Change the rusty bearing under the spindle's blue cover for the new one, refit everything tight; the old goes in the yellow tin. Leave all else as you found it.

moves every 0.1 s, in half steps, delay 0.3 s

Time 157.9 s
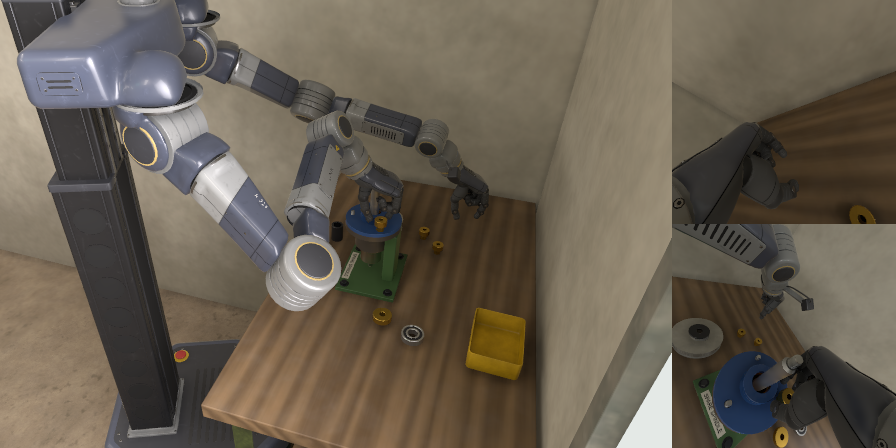C535 R526657486500600500597500524014t515526624i515567625m506543574r490540566l479539560e488628404 L584684529500600500401500488021t515479624i515427626m506457574r490460566l479461559e486625557

R468500479t494506499
R461500510t498503500
R473498534t500501500
R494500548i501496499e533492538
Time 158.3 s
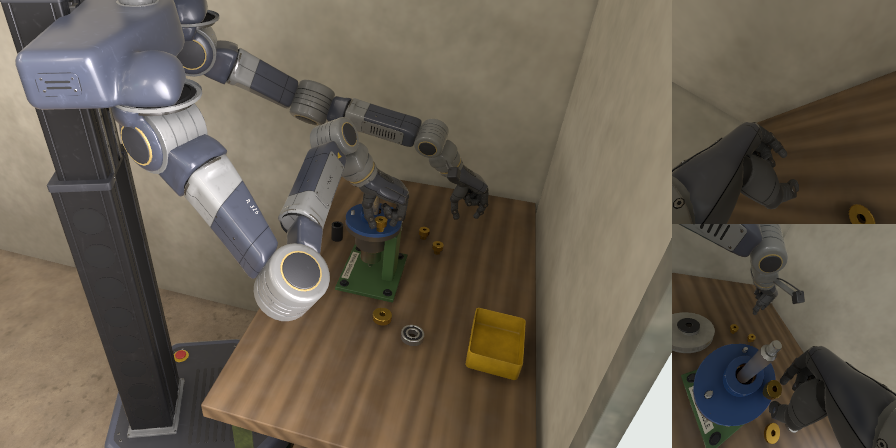C535 R526657479500600500597500523015t515525624i515567626m506543574r490540566l479539560e485628399 L584684529500600500401500488021t515479624i515427626m506457574r490460566l479461559e486625557

R513500542i502490498
R531498511i502491498
R531498480i500498500
R513498460i499501500
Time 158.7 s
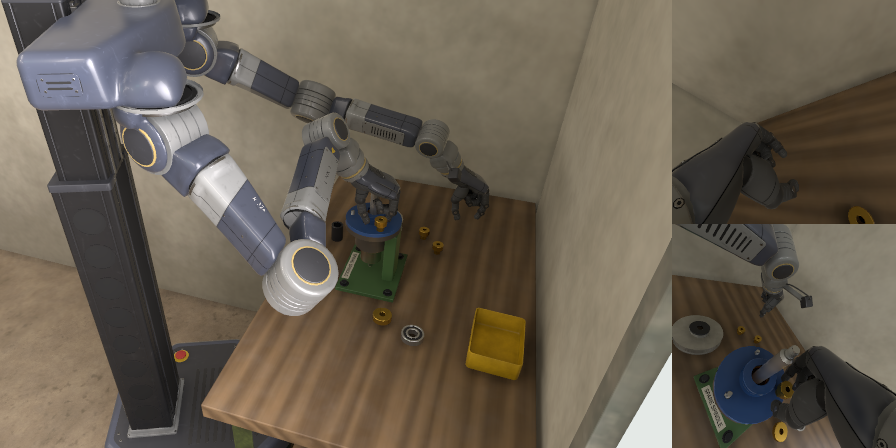C535 R524657485500600500597500524015t515527624i515570626m507543574r490540566l479539560e487628403 L585684529500600500401500488021t515479624i515427626m506457574r490460566l479461559e486625557

R494500456
R475500472t494505499i500501500
R462500499
R469498529e517498522
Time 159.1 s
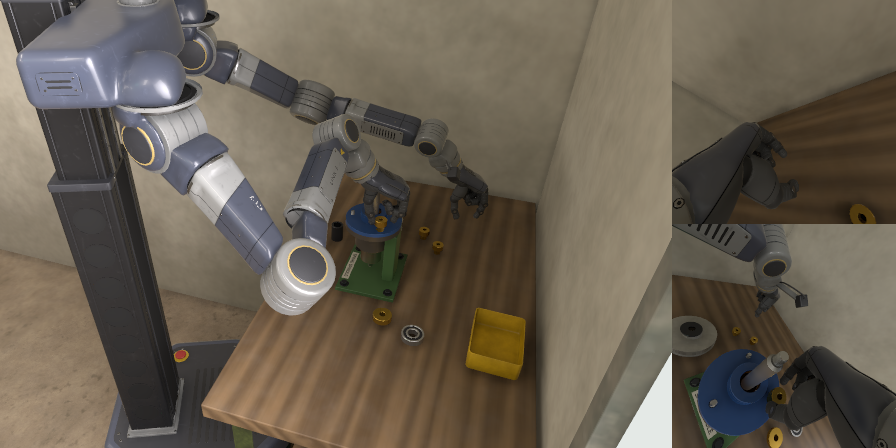C535 R527656481500600500597500524018t519522625i515567625m507543574r490540566l479539560e487627401 L584684529500600500401500487021t515479624i515427626m506457574r490460566l479461559e486625557

R485498545
R508500544t501500500i502492499
R528500521i501490499
R532498488i500497500
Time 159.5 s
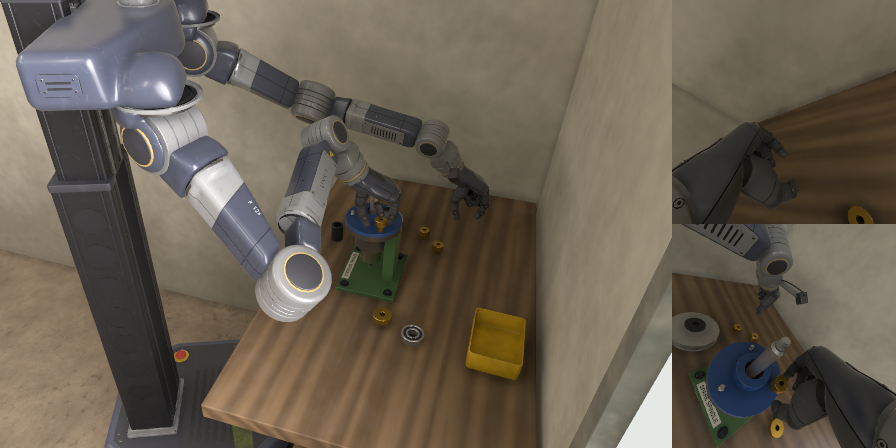C535 R523656482500600500597499523018t514527624i514575626m506543574r490540566l479539560e485629400 L585684528500600500401500488021t515479624i515427626m506457574r490460566l479461559e486625557

R523498466
R499498456t498501500i500501500
R478500463t493505499i500501500e476502470
R466500492t495505499
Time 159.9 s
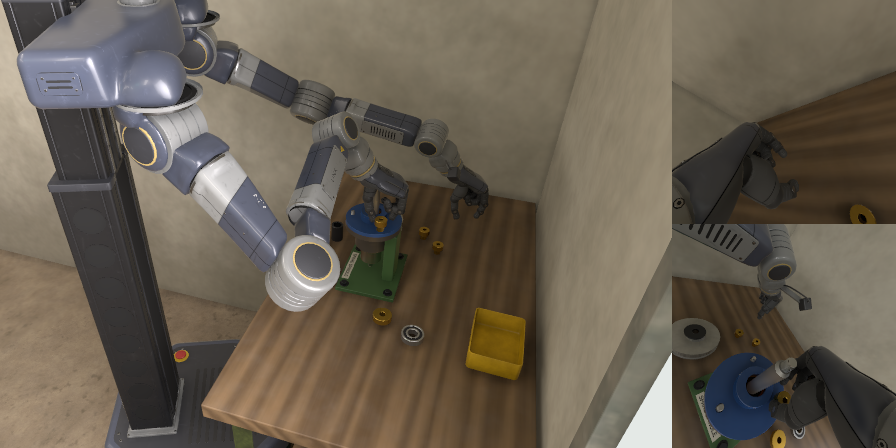C535 R527657485500600500597500524014t517525624i515566625m506543574r490540566l479539560e488628403 L584684529500600500401500488021t515479624i515427626m506457574r490460566l479461559e486625557

R464498520t499501500
R482498541
R501500548i502493499
R522500529i502490499
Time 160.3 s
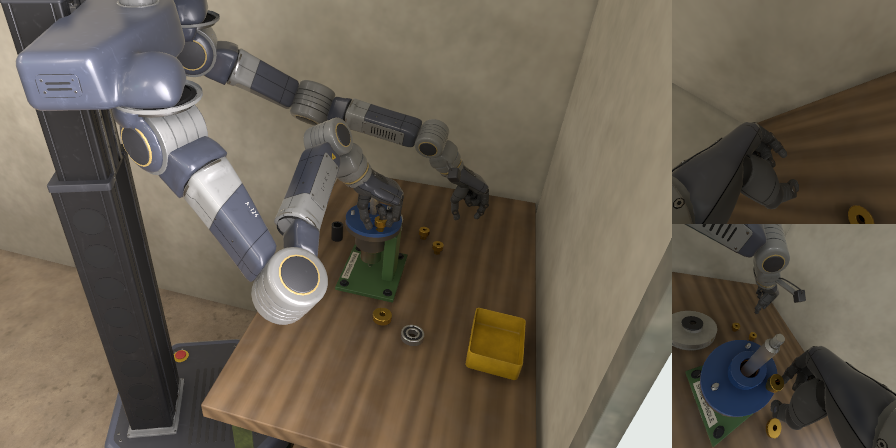C535 R524656479500600500597500523016t514527624i514571626m506543574r490540566l479539560e484628398 L584684528500600500401500488021t515479624i515427626m506457574r490460566l479461559e486625557

R534498500
R524498471i499499500e490490476
R507498456i499501500
R483500459t495504499
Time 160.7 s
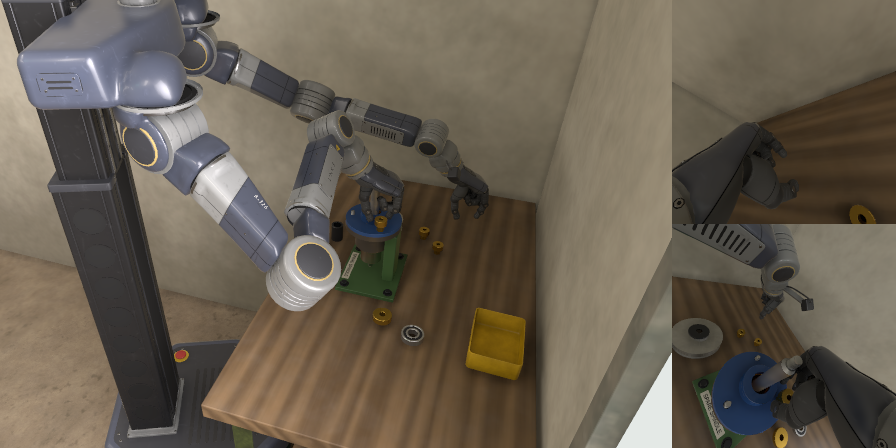C535 R526657486500600500597500524014t515526624i516566625m506543574r490540566l479539560e489628404 L584684529500600500401500488021t515479624i515427626m506457574r490460566l479461559e486625557

R467500481t495506499i500501500
R462500514t499502499
R474498538
R497498549t501500500
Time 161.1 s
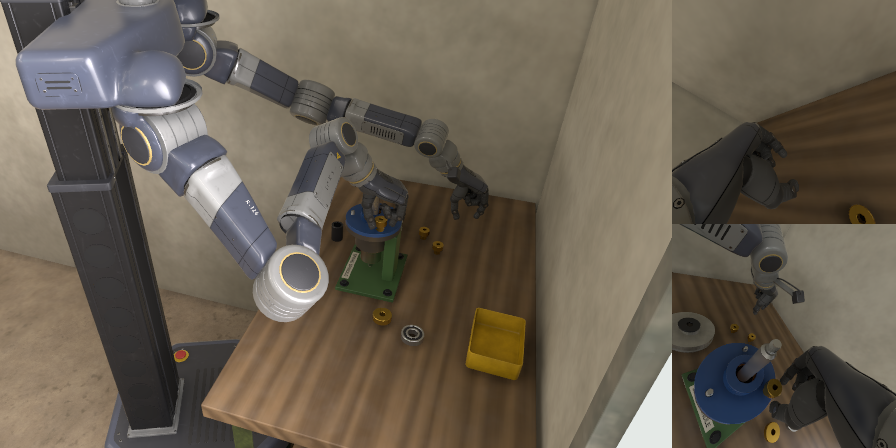C535 R525656479500600501597500524015t515525624i515567625m506543574r490540566l479539560e484628399 L584684529500600500401500488021t515479624i515427626m506457574r490460566l479461559e486625557

R516500539i502490499
R532498507i501493499e512488505
R531498478i500498500e496488480
R510500459i500501500
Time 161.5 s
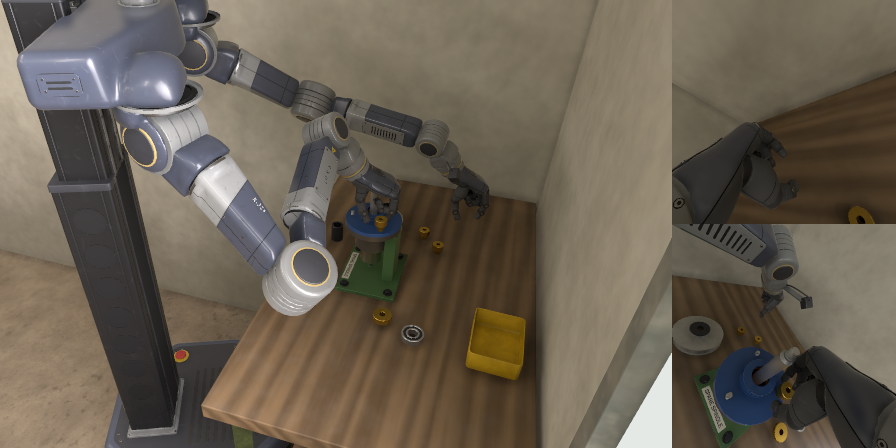C535 R524656485500600500597500524015t515527624i515570626m506543574r490540566l479539560e487629403 L585684529500600500401500488021t515479624i515427626m506457574r490460566l479461559e486625557

R490500455
R471498474t493505499
R461500504
R472500532t499501500
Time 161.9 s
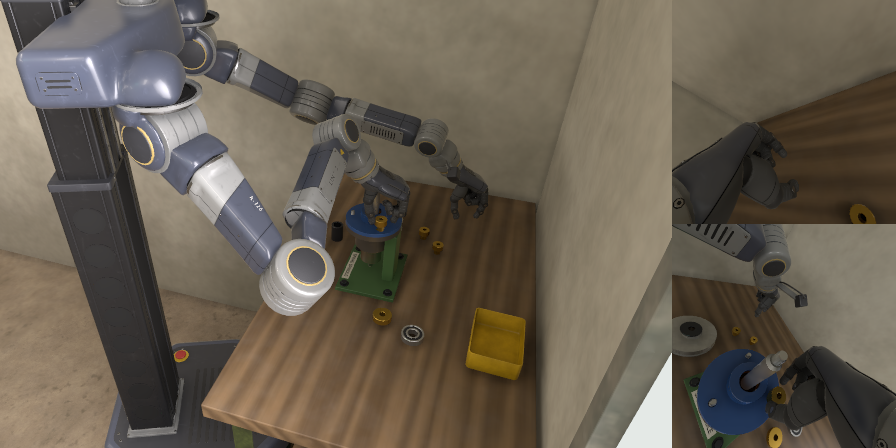C535 R527656481500600500597500524018t519523625i515567625m506543574r490540566l479539560e487628401 L584684529500600500401500487021t515479624i515427626m506457574r490460566l479461559e486625557

R488500548t501500500i501496499
R511500541i502491499e529490533
R531498518i501490499e519486513
R533498485i500497500e499492490
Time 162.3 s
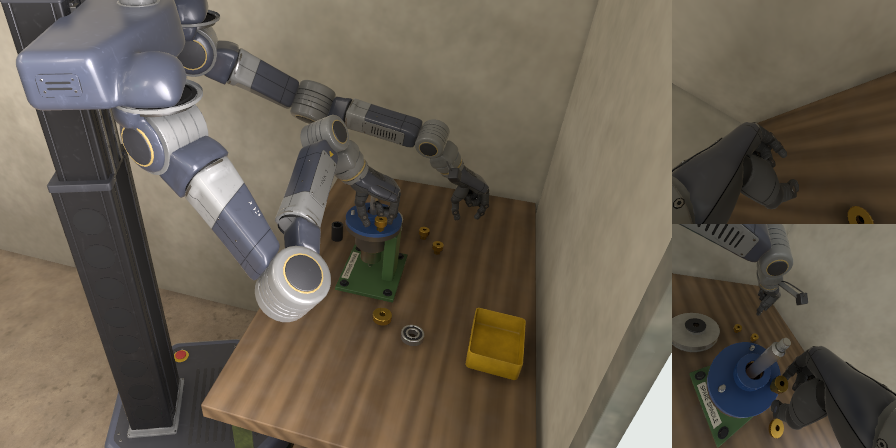C535 R523656482500600501597499523018t514527624i514575626m506543574r490540566l479539560e485629400 L585684528500600500401500488021t515479624i515427626m506457574r490460566l479461559e486625557

R518500463i499500500e483498472
R494498456t497502500
R477498465t493505499i500502500
R465500494t495505499i500501500
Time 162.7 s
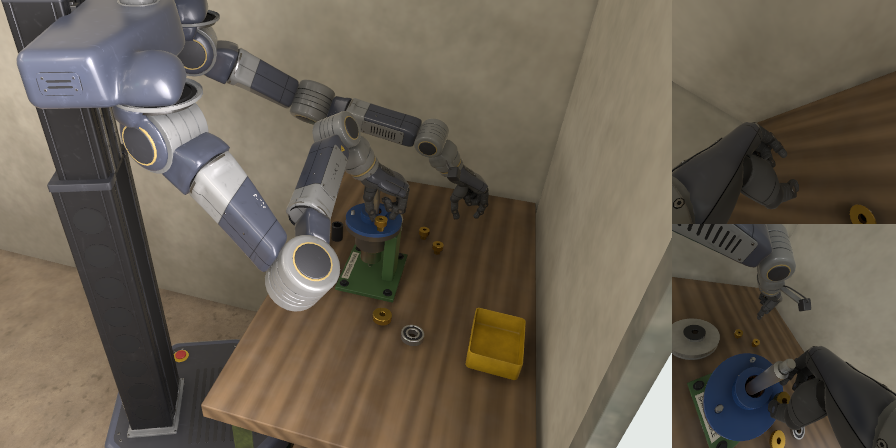C535 R528656484500600501597500524016t521524625i516565625m506543574r490540566l479539560e488628404 L584684529500600500401500488021t515479624i515427626m506457574r490460566l479461559e486625557

R465500523t499501500
R485500545
R502500547t501499500i501492499
R524500524i502490499
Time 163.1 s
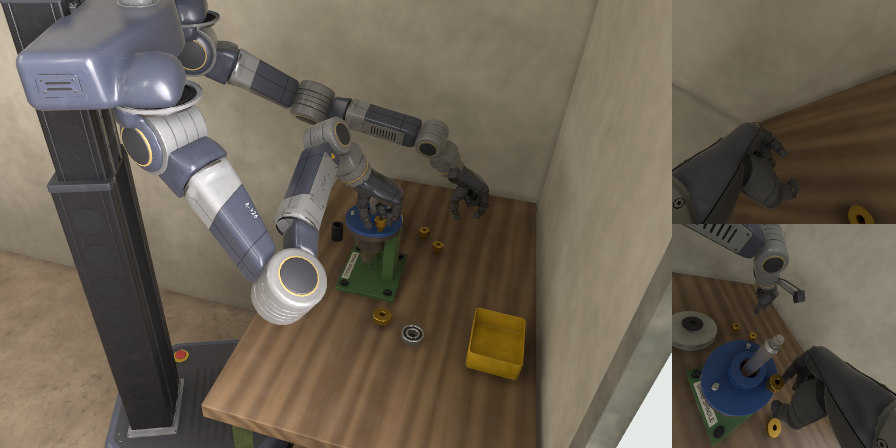C535 R523656479500600500597499523015t514527624i514571626m506543574r490540566l479539560e484629399 L584684528500600500401500488021t515479624i515427626m506457574r490460566l479461559e486625557

R536498493i501496500e506484494
R521498468i500499500e490490474
R510498457i499501500
R505500469t494505500
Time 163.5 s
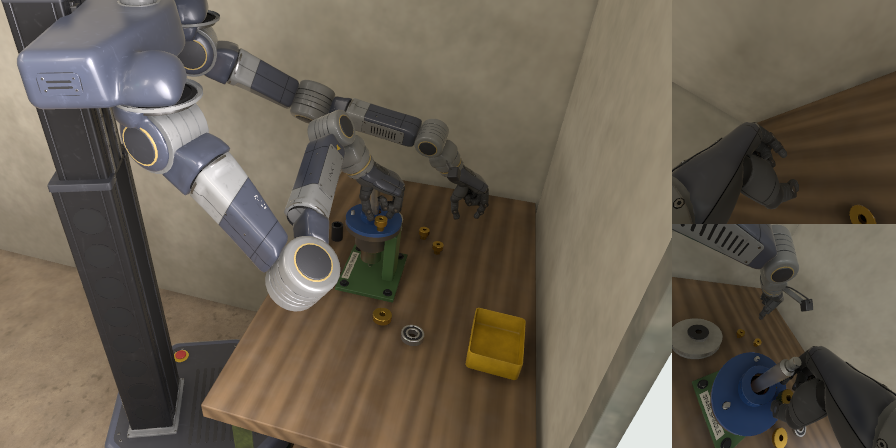C535 R527656486500600500597500524014t515526624i515566625m506543574r490540566l479539560e488629405 L584684529500600500401500487021t515479624i515427626m506457574r490460566l479461559e486625557

Rt495507499i500501500
Rt498506499
Rt500502499
R489498499t501501500
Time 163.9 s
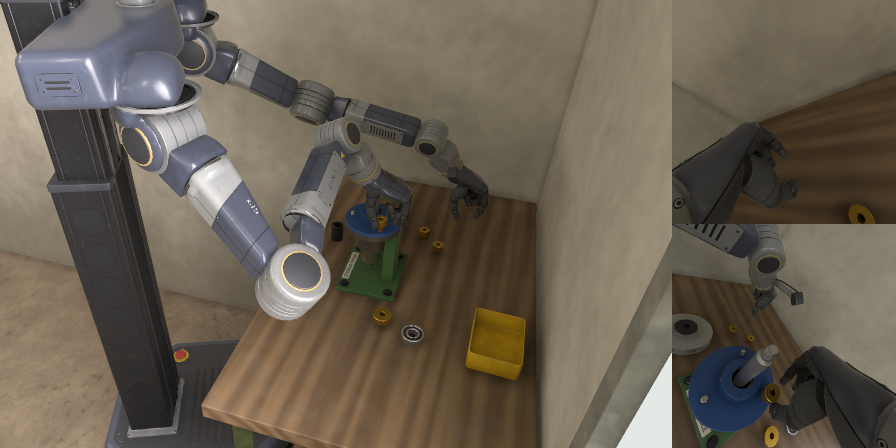C535 R529656479500600501597500524015t515525625i515567625m506543574r490540566l479539560e485628400 L584684529500600500401500488021t515479624i515427626m506457574r490460566l479461559e486625557

R473498494t502501500
R461498497t502500500
R464498520t501499500
R479500538
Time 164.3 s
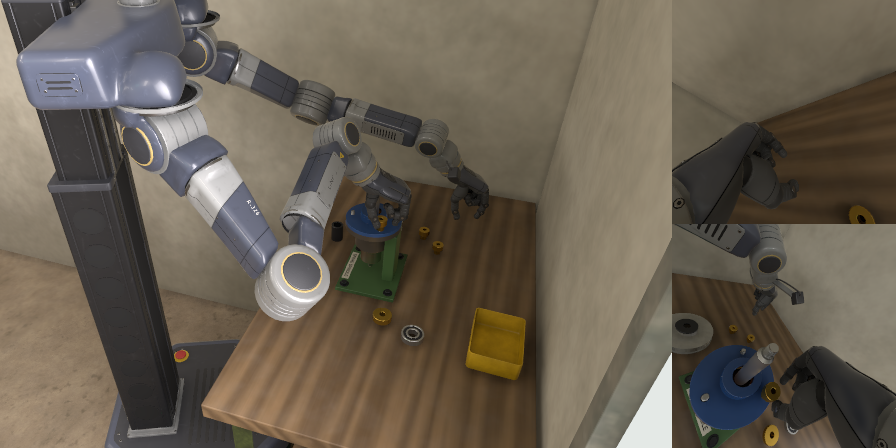C535 R527656479500600500597500524013t514527624i515567625m506543574r490540566l479539560e485628399 L584684529500600500401500488021t515479624i515427626m506457574r490460566l479461559e486625557

R500500546i501493499
R519500534i502489499e526486523
R532498502e511486501
R530498474i500499500
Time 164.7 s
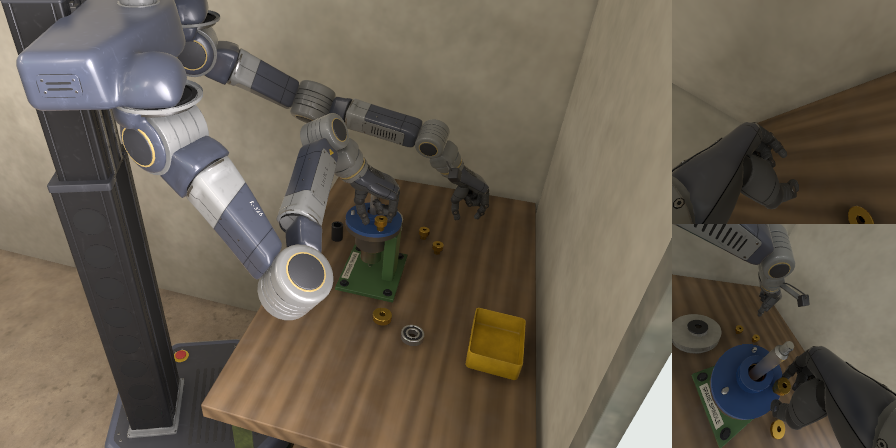C535 R523656483500600501597500523017t515527624i514574626m506543574r490540566l479539560e486630402 L585684528500600500401500488021t515479624i515427626m506457574r490460566l479461559e486625557

R508500458i500501500
R488500456t495503500i499502500
R470500478t494506499
R461498508t498502500
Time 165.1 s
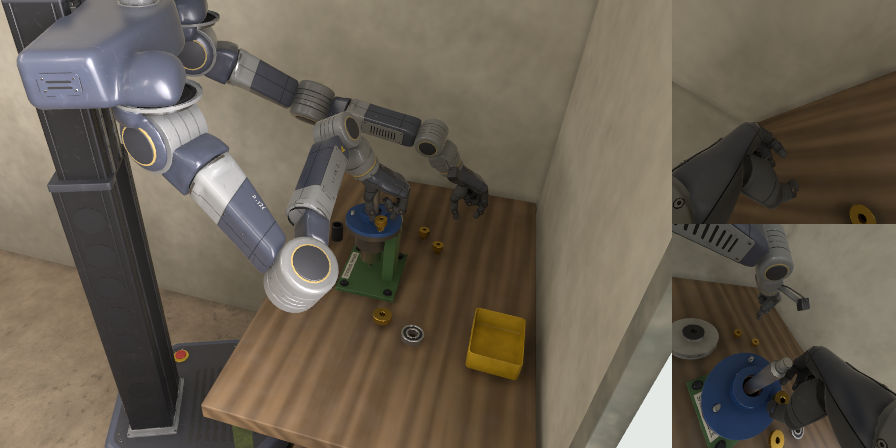C535 R528656483500600501597500524017t521522625i516566625m506543574r490540566l479539560e488628403 L584684529500600500401500488021t515479624i515427626m506457574r490460566l479461559e486625557

R473498536
R490500549t501500500e533490538
R515500539t501500500i502490499e529486531
R531498513i502491499
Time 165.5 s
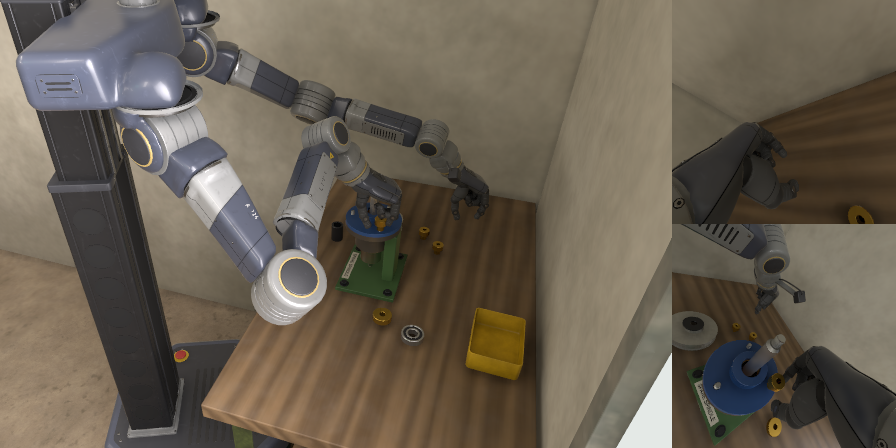C535 R523656480500600500597499523017t514527624i514574626m506543574r490540566l479539560e483630399 L584684528500600500401500488021t515479624i515427626m506457574r490460566l479461559e486625557

R529498480i500498500
R516500459
R492498456i499502500
R473498469t493505499i500501500
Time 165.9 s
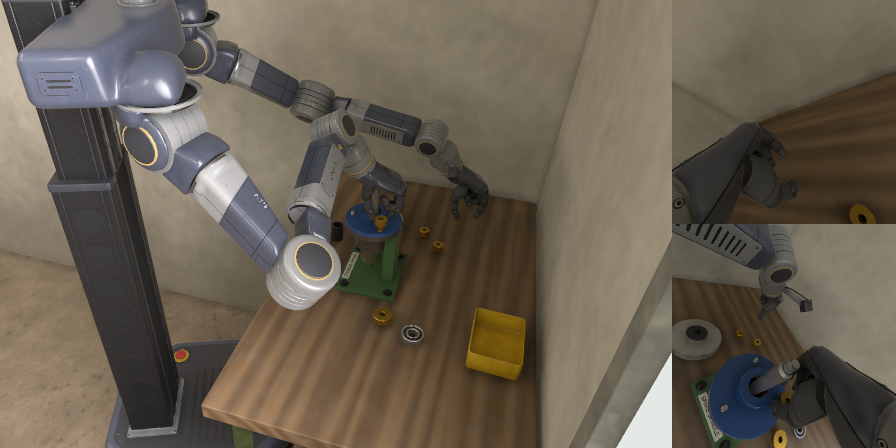C535 R527656486500600500597500524014t516526625i516566625m506543574r490540566l479539560e489628405 L584684529500600500401500488021t515479624i515427626m506457574r490460566l479461559e486625557

R463500501t496504499
R469500529t499501500e517498522
R487500546
R506500546i502491499
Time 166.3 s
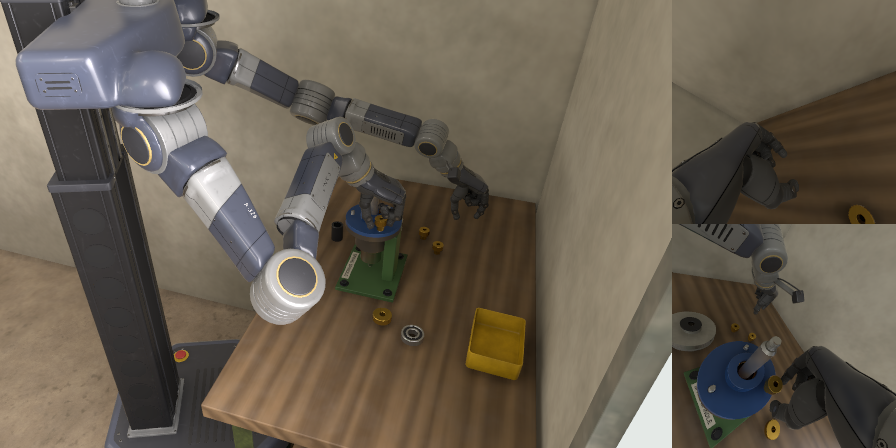C535 R524656478500600501597500523014t515526624i515567625m506543574r490540566l479539560e483630399 L584684529500600500401500488021t515479624i515427626m506457574r490460566l479461559e486625557

R527498519i502490499
R534498489t501500500i500497500
R520500464i499500500
R501498456i499502500
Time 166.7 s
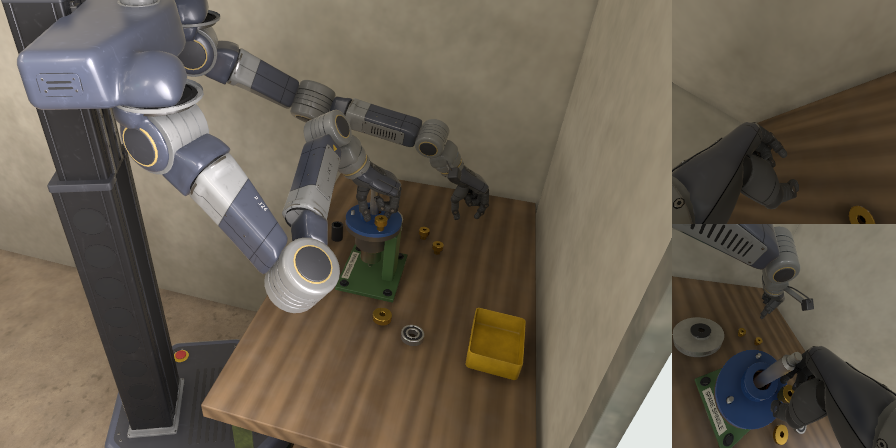C535 R525656486500600500597500524014t514527625i515568626m506543574r490540566l479539560e488629405 L584684529500600500401500488021t515479624i515427626m506457574r490460566l479461559e486625557

R478500465t494505499e476502472
R463500491t495505499
R465498522t499501500
R480498542
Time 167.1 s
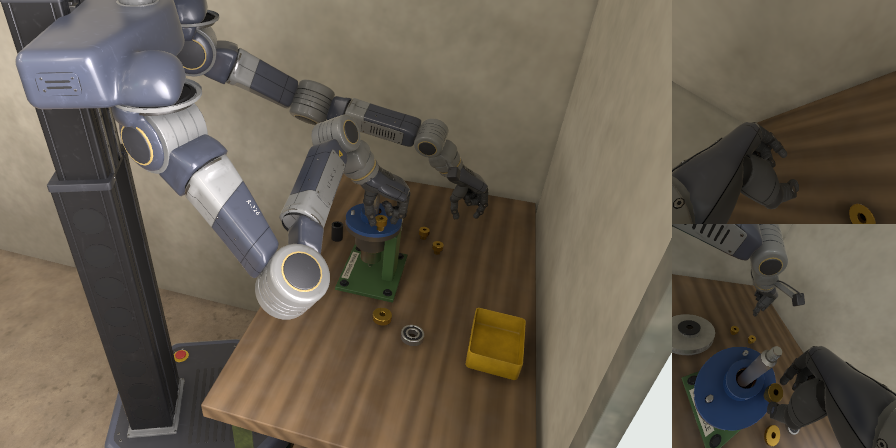C535 R527656479500600500597500523016t516524625i515567625m506543574r490540566l479539560e485629401 L584684529500600500401500488021t515479624i515427626m506457574r490460566l479461559e486625557

R502500547i501493499
R522500531i502489499
R532498496i501495499
R526498471i500499500
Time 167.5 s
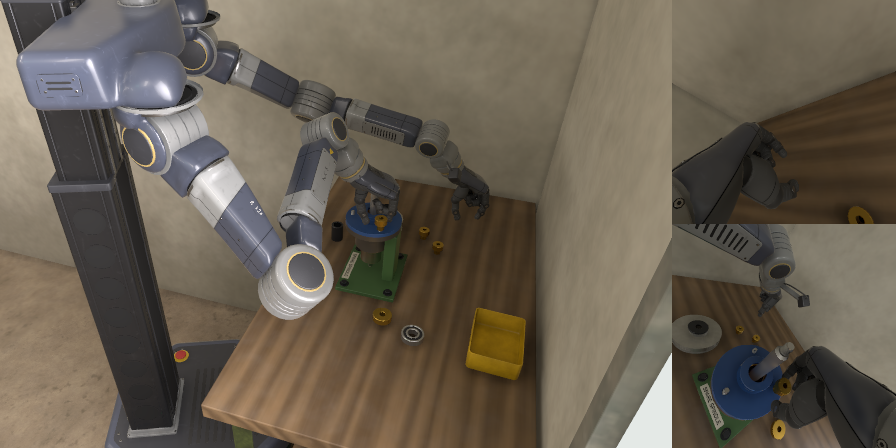C535 R523656484500600501597500523017t514526625i514574626m506543574r490540566l479539560e486630402 L585684528500600500401500488021t515479624i515427626m506457574r490460566l479461559e486625557

R506498458i500501500e481496466
R485500459t495504499
R467500483t495506498
R462498512t499502499
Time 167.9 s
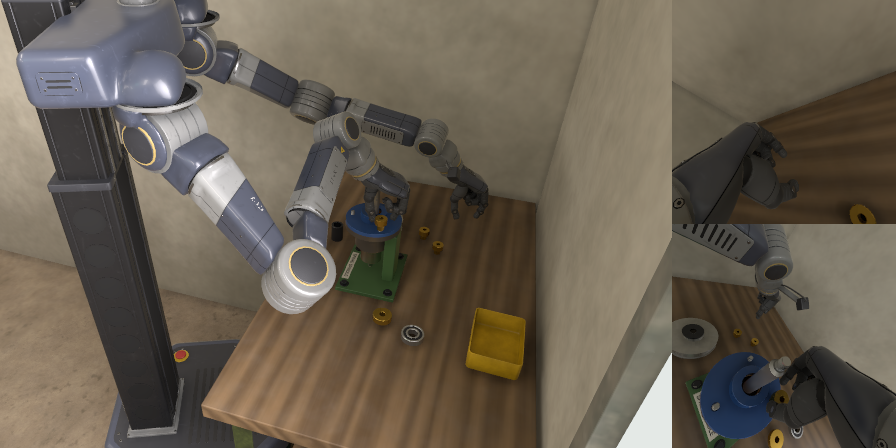C535 R528656483499600500597500524018t520522625i515566625m506543574r490540566l479539560e487629403 L584684529500600500401500487021t515479624i515427626m506457574r490460566l479461559e486625557

R476498537
R495500550
R516500537i502490499
R532498507i501493499
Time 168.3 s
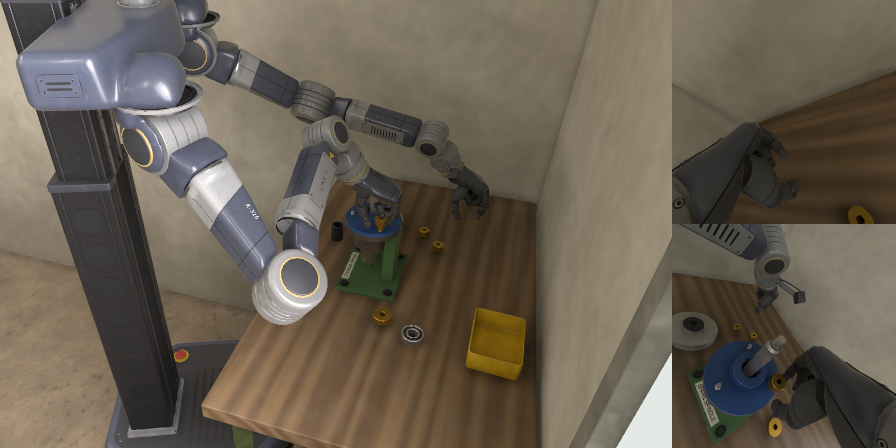C535 R523656480500600500597500523017t514527624i514574626m506543574r490540566l479539560e484630400 L585684528500600500401500488021t515479624i515427626m506457574r490460566l479461559e486625557

R528498476i500499500e496488480
R513498460
R491498457t496502500
R473500473t494505499
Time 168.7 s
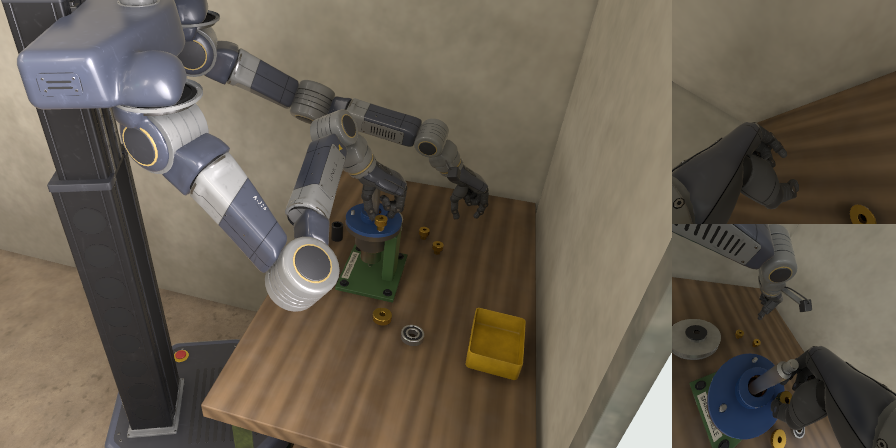C535 R527656485500600500597500524014t516525624i516566625m506543574r490540566l479539560e488630405 L584684529500600500401500488021t515479624i515427626m506457574r490460566l479461559e486625557

R462500506t498503500
R470498531t500501500
R490500547
R510500545i502491499
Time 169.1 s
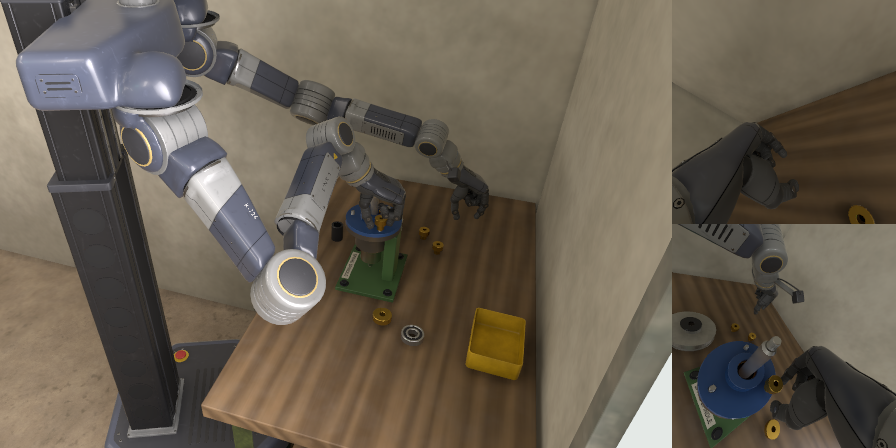C535 R524656478500600501597500523015t514526624i515568626m506543574r490540566l479539560e483630399 L584684529500600500401500488021t515479624i515427626m506457574r490460566l479461559e486625557

R528498514i501491498
R533498485i500498499e500488487
R518498463e484492469
R496498455i500502501
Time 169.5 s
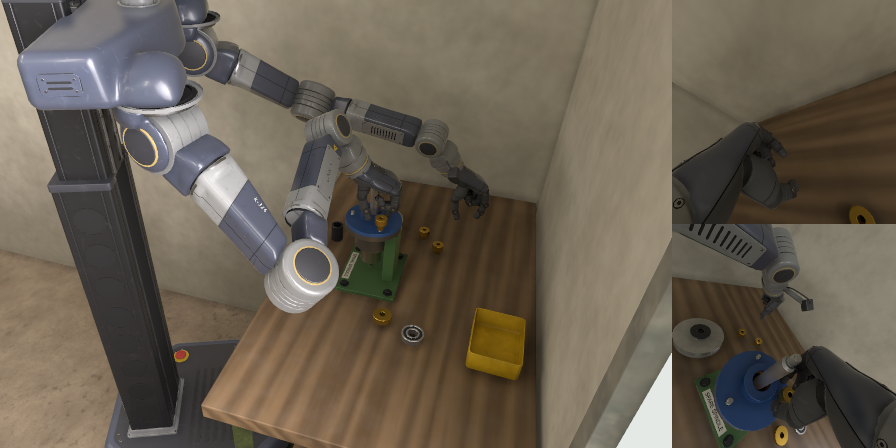C535 R525656486500600500597500524014t515527624i515567626m506543574r490540566l479539560e488630405 L584684529500600500401500488021t515479624i515427626m506457574r490460566l479461559e486625557

R477500467t494505499
R463500495t497504499
R466500525t500501500
R483500545
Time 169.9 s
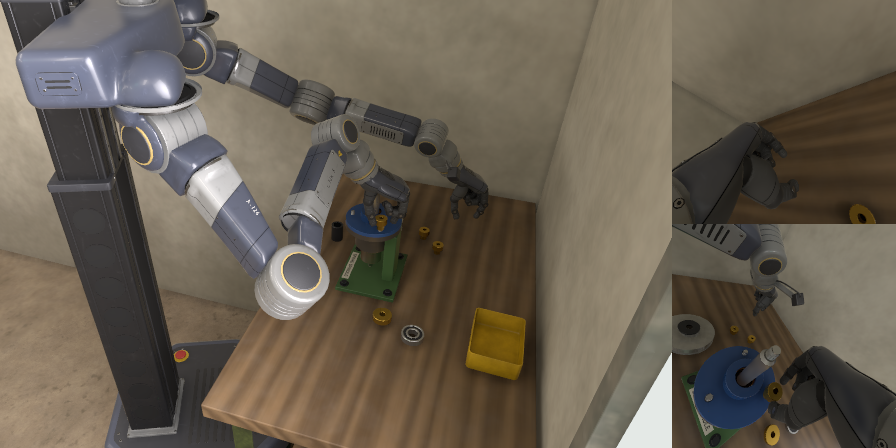C535 R527656479500600500597500523015t516525625i515567625m506543574r490540566l479539560e485629400 L584684529500600500401500488021t515479624i515427626m506457574r490460566l479461559e486625557

R506500546i501492499
R525498526i501490498e523486520
R533498492i500496499e506486494
R525498467i500499500
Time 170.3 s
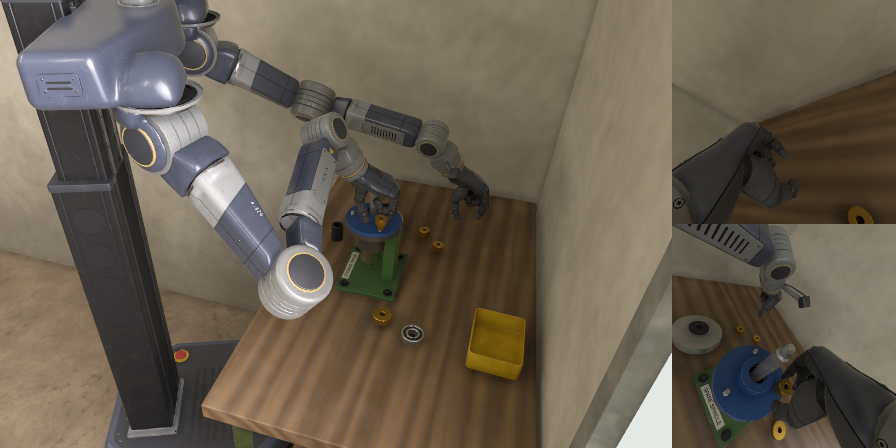C535 R523656484500600500597500523016t515527624i515572626m506543574r490540566l479539560e485631403 L585684528500600500401500488021t515479624i515427626m506457574r490460566l479461559e486625557

R501498456i500501501
R486500462t493504499i500501500
R485500498t494506499
R489500524498514501500t499501500
